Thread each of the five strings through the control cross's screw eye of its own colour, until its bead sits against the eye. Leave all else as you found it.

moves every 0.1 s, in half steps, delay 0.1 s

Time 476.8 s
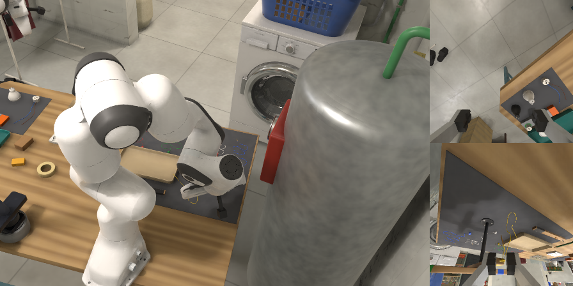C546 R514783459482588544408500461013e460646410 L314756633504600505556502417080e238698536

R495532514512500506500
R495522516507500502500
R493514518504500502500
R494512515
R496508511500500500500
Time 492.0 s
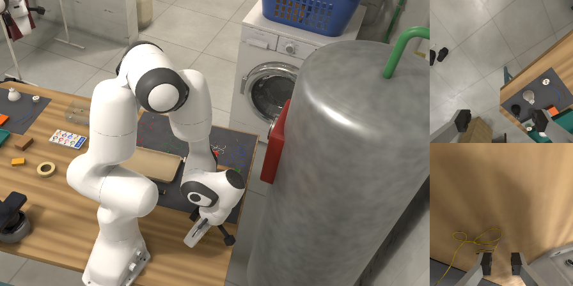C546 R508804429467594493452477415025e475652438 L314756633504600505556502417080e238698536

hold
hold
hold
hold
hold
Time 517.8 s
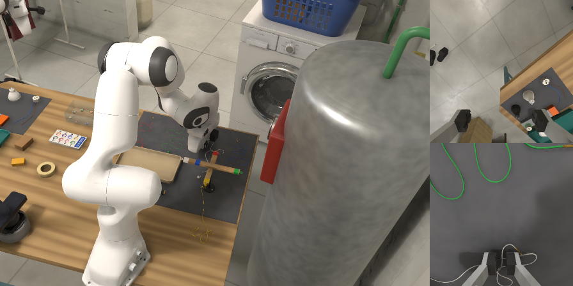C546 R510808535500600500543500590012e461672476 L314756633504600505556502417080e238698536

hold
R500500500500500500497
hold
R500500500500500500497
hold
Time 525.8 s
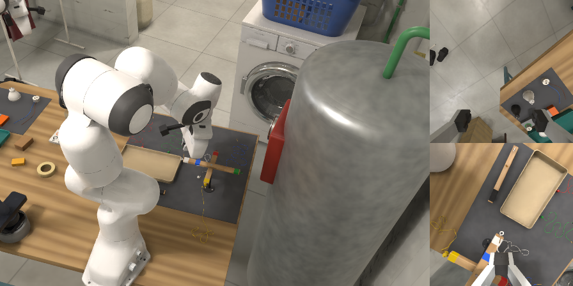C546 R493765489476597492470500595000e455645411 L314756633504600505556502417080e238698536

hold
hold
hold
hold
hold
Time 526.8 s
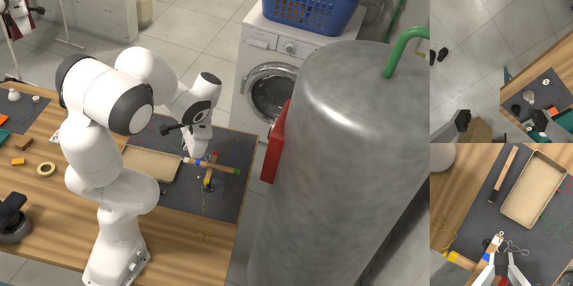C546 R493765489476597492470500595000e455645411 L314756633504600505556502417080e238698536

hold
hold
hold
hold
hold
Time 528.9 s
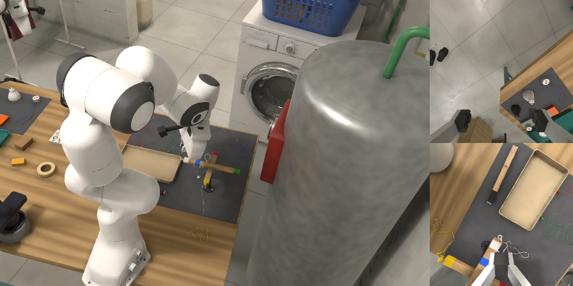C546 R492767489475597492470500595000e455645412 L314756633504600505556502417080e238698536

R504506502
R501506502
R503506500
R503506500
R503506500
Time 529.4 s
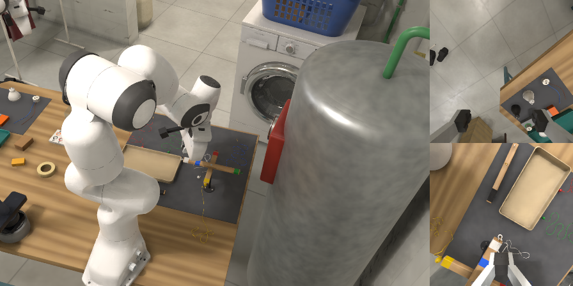C546 R493769490475597492470500595000e456645415 L314756633504600505556502417080e238698536

R503506500
R503506500
R503506500
R501506502
R501506502
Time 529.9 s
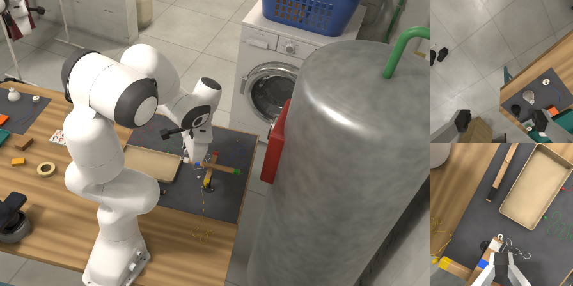C546 R493771490476597492470500595000e456645417 L314756633504600505556502417080e238698536

R500506500
R500506500
hold
hold
hold
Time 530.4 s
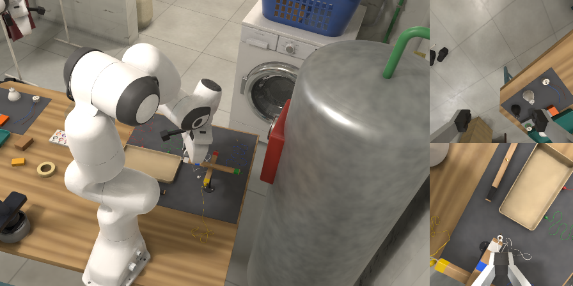C546 R493772490476597492470500595000e457645418 L314756633504600505556502417080e238698536

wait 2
R499502498
R497504500
R498508501
R497512502
R496512501
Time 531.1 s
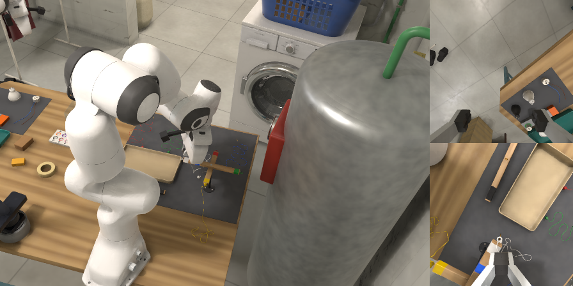C546 R493773490476597492470500595000e457645419 L314756633504600505556502417080e238698536

R494512499
R496510498
R495508496
R496506498
R498504497
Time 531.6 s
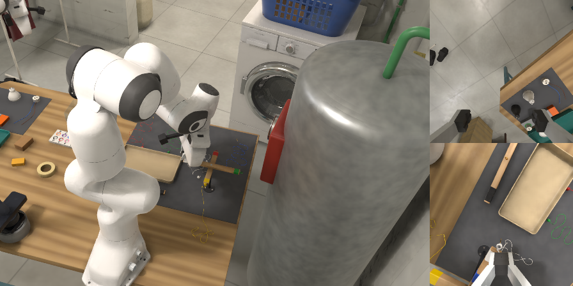C546 R492776490476597492470500595000e458646421 L314756633504600505556502417080e238698536

R499502498
hold
hold
hold
hold
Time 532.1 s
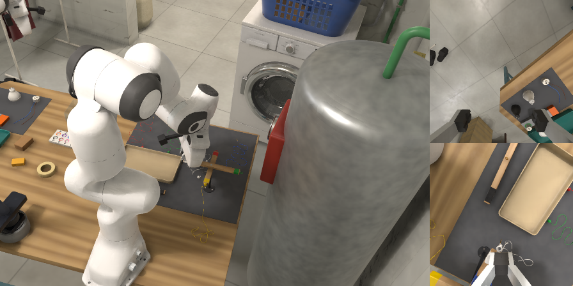C546 R491776489476597492470500595000e458646421 L314756633504600505556502417080e238698536

hold
hold
hold
hold
hold
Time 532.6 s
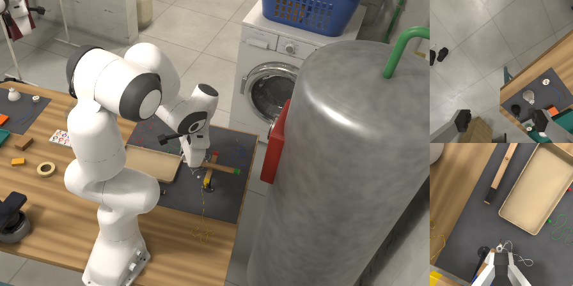C546 R491776489476597492470500595000e458646421 L314756633504600505556502417080e238698536

hold
hold
hold
R500500500500500500513
hold
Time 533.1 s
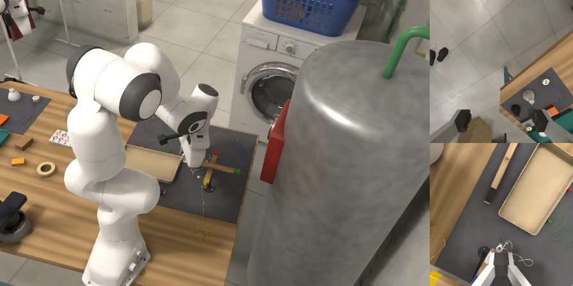C546 R491776489476597492470500595000e458646421 L314756633504600505556502417080e238698536

hold
hold
hold
hold
hold
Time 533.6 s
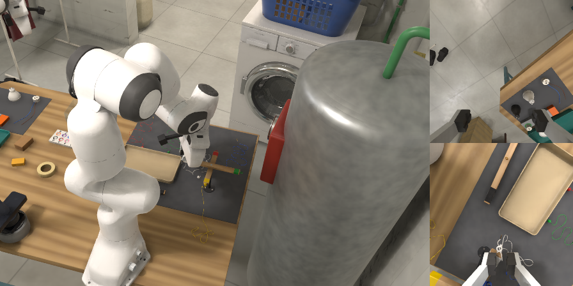C546 R491776489476597492470500595013e458646421 L314756633504600505556502417080e238698536

hold
R500494500500500497500
R499490498500498493500
R493488498499496478500
R488490494495494461500
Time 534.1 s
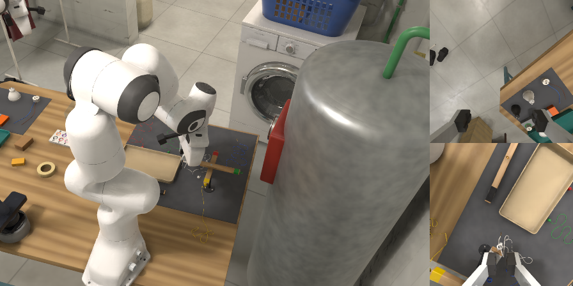C546 R491775489483598491468503595013e456645417 L314756633504600505556502417080e238698536

R483494491495492444500
R482500489495490434500
R482510489500492437500e464500495
R484518492506494448500
R489518496508494464500
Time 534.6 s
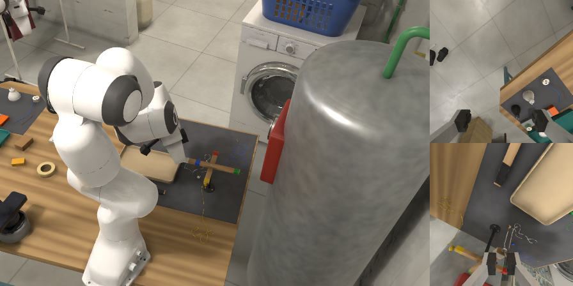C546 R486776487538592491470521593013e446645414 L314756633504600505556502417080e239698536

R493514498508496481500
R497506500505498494500
hold
hold
R500500500
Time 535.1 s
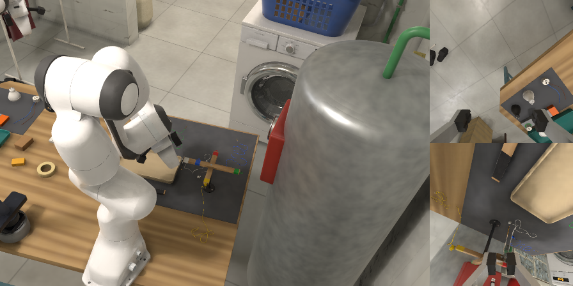C546 R485777486546589495470521593013e445645415 L314756633504600505556502417080e238698536

R500502500
R500508500
R502516499
R504530499
R508540501
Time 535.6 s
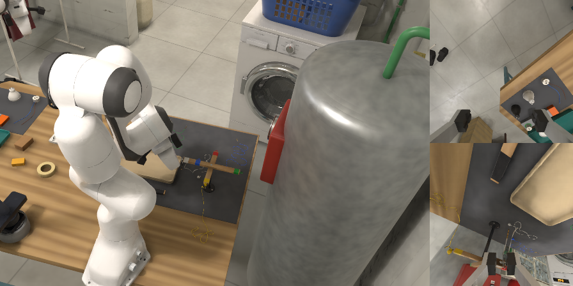C546 R486781486546589495470521593013e448645421 L314756633504600505556502417080e238698536

R510536503
R512524503
R516516505
R518512504
R512508503
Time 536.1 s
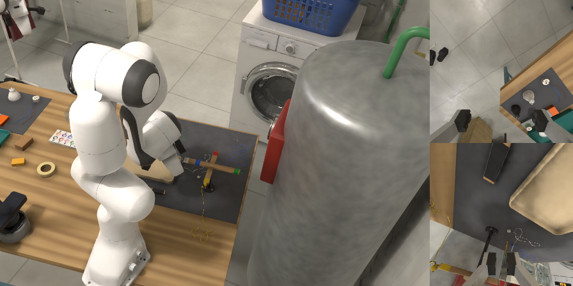C546 R490788487546589495470521593013e456647430 L314756633504600505556502417080e238698536

R507504502
R504502502
hold
hold
R500500500500500500496
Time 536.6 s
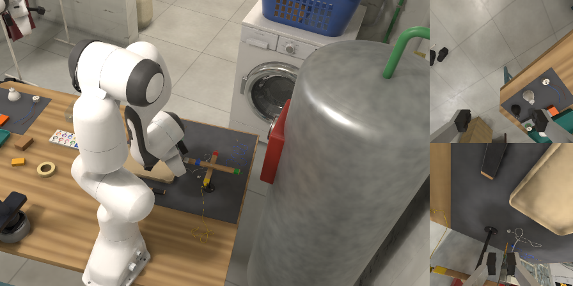C546 R491789488546589495470521593013e457647432 L314756633504600505556502417080e239698536

hold
hold
hold
R500500500500500500497
hold
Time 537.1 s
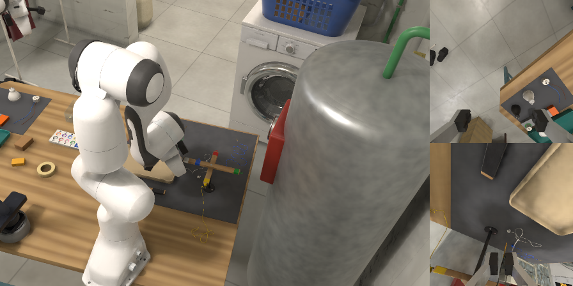C546 R491789488546589495470521593001e457647432 L314756633504600505556502417080e238698536

R500500500500500500497
hold
hold
hold
R494498499
R488496497
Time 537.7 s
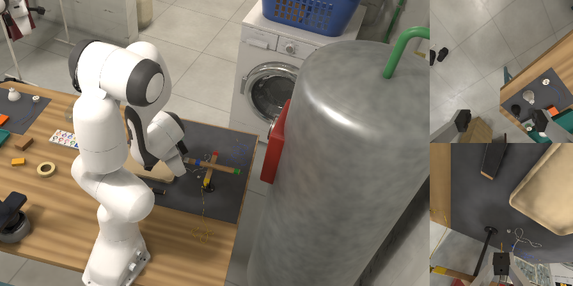C546 R490789487545589495470521593000e456647431 L314756633504600505556502417080e238698536

R481486495
R477476493
R475464494501500504500
R479454496500502510500
R487452500503504520500
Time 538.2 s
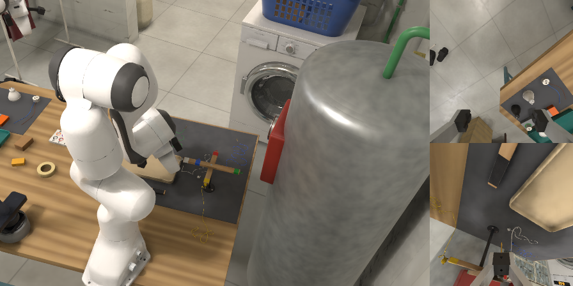C546 R485781486542590495470519593000e447645419 L314756633504600505556502417080e239698536

R493454500503504530500
R498454504504502542500
R499450508505500549500
R501444512502492542500
R501440514499480528500
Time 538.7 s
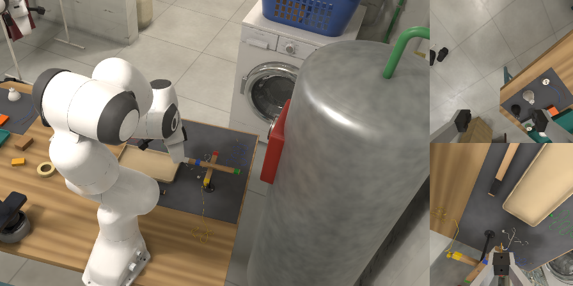C546 R483767487507600498464505593000e449647398 L314756633504600505556502417080e238698536

R496442518495464516500
R490450523493448508500
R481462527491436502500
R470476530490428500500
R466486531490422503500
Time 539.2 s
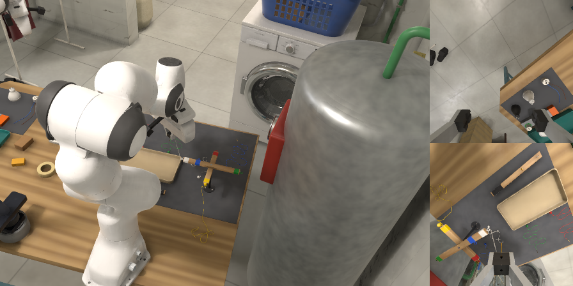C546 R479755494502600493421506561000e453648395 L314756633504600505556502417080e239698536

R465492529489420506500
R463498528489424506500
R463504528489428506500
R462510526489426508500
R459514526488422511500
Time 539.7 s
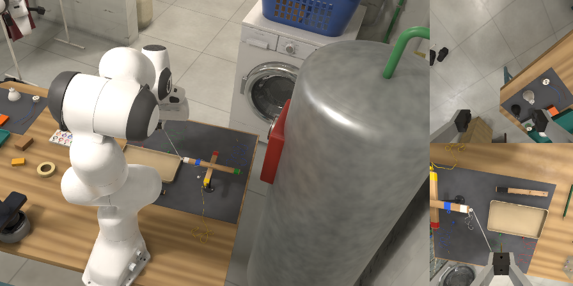C546 R468755501505599484401503490000e457646405 L314756633504600505556502417080e239698536

R459516526488420511500
R459516529487420513500
R458516527487420515500
R459516526487422515500
R459516526487422515500
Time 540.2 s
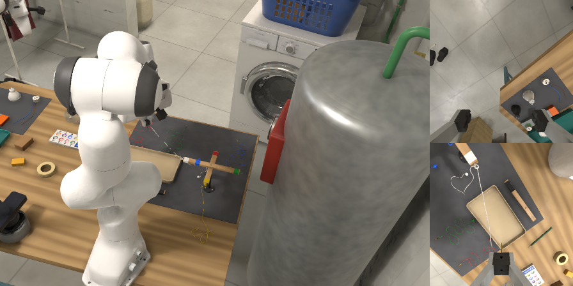C546 R457759509508597476438486423000e455645420 L314756633504600505556502417080e239698536

R458516527486422518500
R459514529485422519500
R461514528483424521500
R459516526484424522500
R459516526485426524500
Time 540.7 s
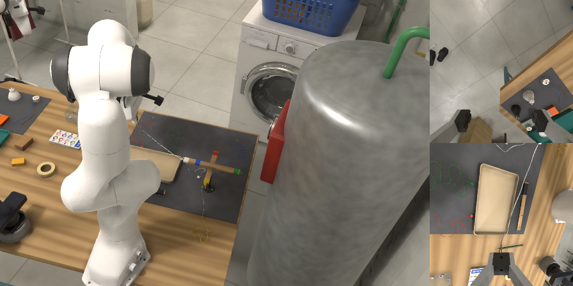C546 R445763516511594468512467406000e449647434 L314756633504600505556502417080e239698536

R459514526485428524500
R461514525483430523500
R461516525481430525500
R459516526481428527500
R458514527482428529500
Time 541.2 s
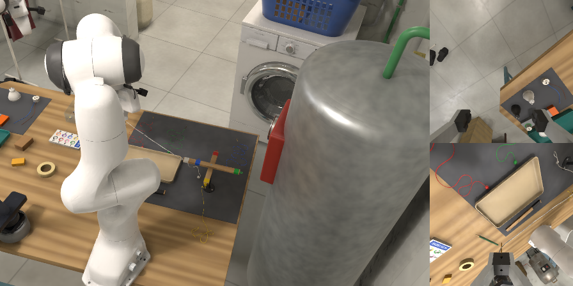C546 R434768523514591460576464446000e441651446 L314756633504600505556502417080e239698536

R461514528481428532500e469522541
R461516528480428533500
R458516527479428531500
R458514527480432530500
R458514527480438530500
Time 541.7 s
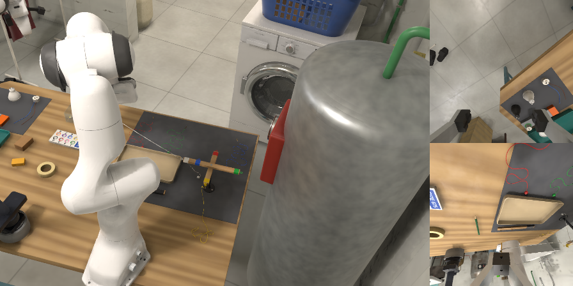C546 R422772531518587454598488516000e434658458 L314756633504600505556502417080e239698536

R458510527484452525500
R456506528491468517500
R456500531494482509500
R456498528
R453496528500498500500
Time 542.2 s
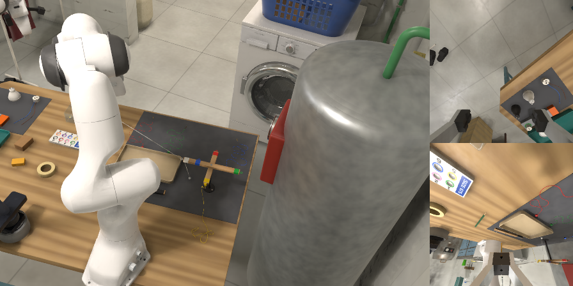C546 R410773538519585450590505543000e430666466 L314756633504600505556502417080e239698536

R455494530
R458496527
R465498524
R477498515
R486498511
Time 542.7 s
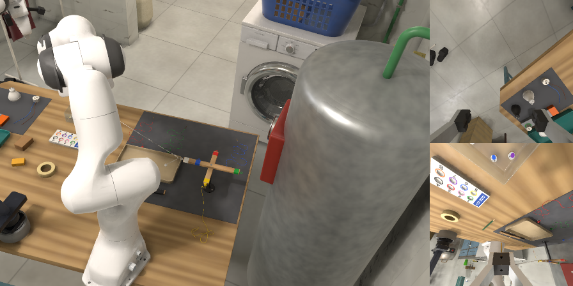C546 R399771545520585451590505544000e426671471 L314756633504600505556502417080e239698536

hold
hold
hold
hold
R500500500
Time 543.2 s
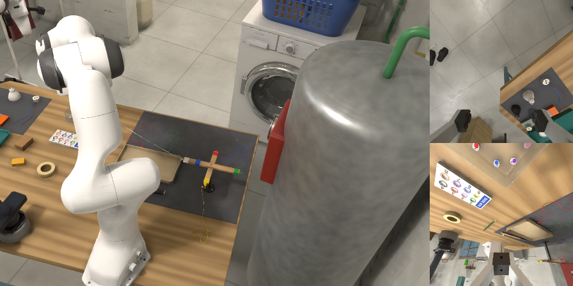C546 R399771545519585451590505544000e426672471 L314756633504600505556502417080e238698536

hold
hold
hold
hold
hold
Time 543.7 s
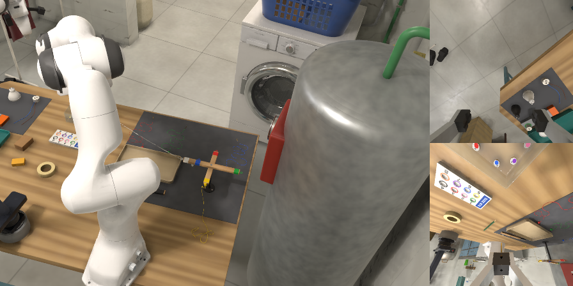C546 R399771545519585451590505544000e426672471 L314756633504600505556502417080e239698536

hold
hold
hold
hold
hold
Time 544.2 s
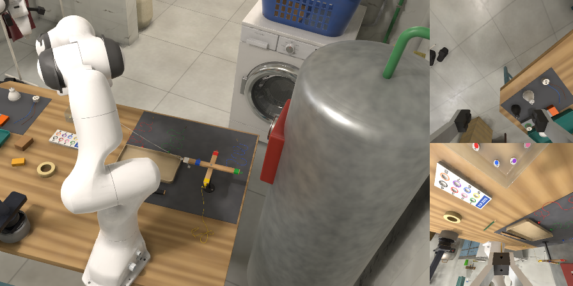C546 R399771545519585451590505544000e426672471 L314756633504600505556502417080e239698536

hold
hold
hold
hold
hold
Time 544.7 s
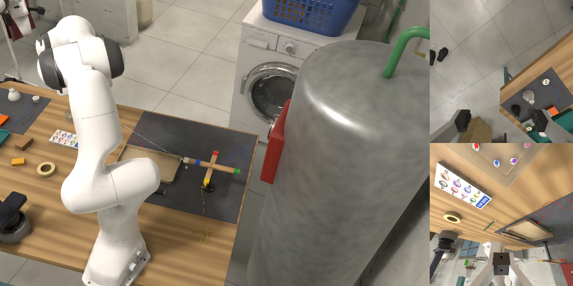C546 R399771545519585451590505544000e426672471 L314756633504600505556502417080e239698536

hold
hold
hold
hold
hold
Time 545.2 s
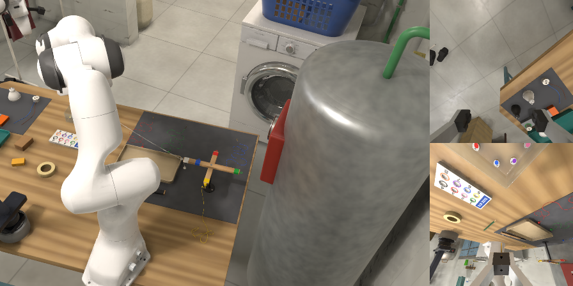C546 R399771545519585451590505544000e426672471 L314756633504600505556502417080e239698536

hold
hold
hold
hold
hold
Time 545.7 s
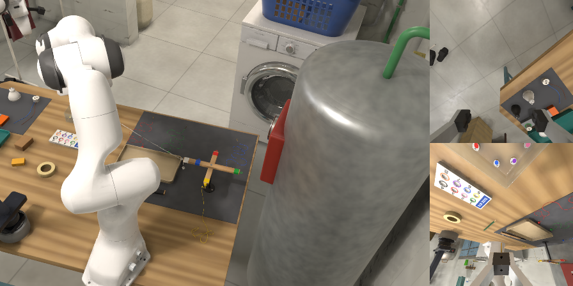C546 R399771545519585451590505544000e426672471 L314756633504600505556502417080e239698536

hold
hold
hold
hold
hold
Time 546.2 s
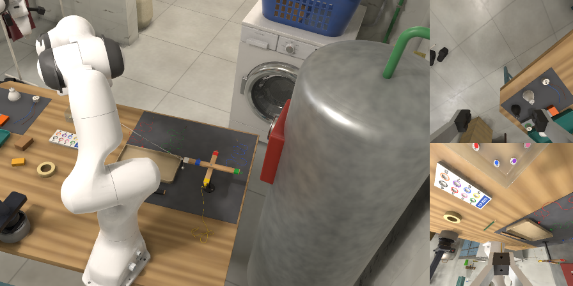C546 R399771545519585451590505544000e426672471 L314756633504600505556502417080e239698536

hold
R489500506
R478498514
R466496521e481524515
R459494526e478530517 L500500500
